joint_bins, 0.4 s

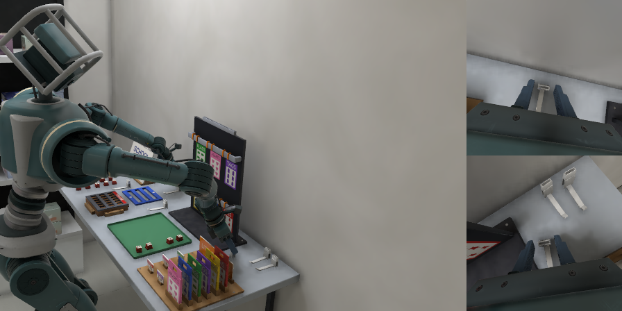R joints 82 36 -122 87 46 -50 98, 559 -249 31, 48 -16 -87, -33 -95 -1, 40. L joints 75 37 -106 58 -106 36 -145, 656 322 49, 50 1 -87, 1 -100 0, 40. Torso joints 393. Base. Camera -289 -1354 866, 56 76 -34, 82 -57 7

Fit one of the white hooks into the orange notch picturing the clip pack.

128 128 128 128 128 128 128 39 128 128 128 128 128 128 128 92 128 128 128 128
